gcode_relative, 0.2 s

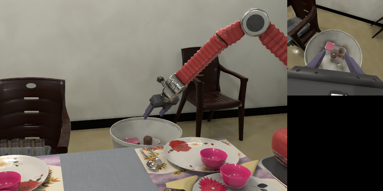R 584 -461 799, 15 -65 -74, -98 -22 0, 82. Camera 1069 1030 1378, -27 -92 -29, -96 27 3

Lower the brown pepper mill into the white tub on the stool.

M2
